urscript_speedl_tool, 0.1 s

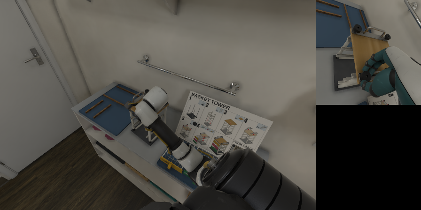R -48 534 495, 0 100 1, -25 -1 97, 17, tips 14 30 124, 24 63 125, 6 62 125, -10 41 57, -21 41 52. Base. Head -43 43. Camera 786, 0 68 73, 100 0 0

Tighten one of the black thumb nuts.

speedl(in_tool([-0.005, -0.001, 0.000, 0.00, 0.00, 0.00]), a=5)
rq_move(248)
set_thumb([0.000, 0.000, 0.000])
set_index([0.000, 0.000, 0.000])
set_middle([0.000, 0.000, 0.000])
set_ring([0.000, 0.000, 0.000])
set_little([0.000, 0.000, 0.000])
set_base([0.000, 0.000, 0.00])
set_head([0.00, 0.00])
